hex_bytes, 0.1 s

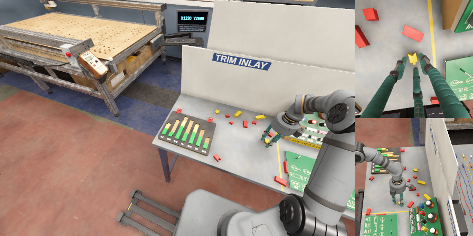R 512 664 382, 2 100 0, 99 -2 15, 40. Base. Camera 681, 0 77 64, 100 0 0

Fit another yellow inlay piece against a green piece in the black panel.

8008008008007FF80ED01800800800
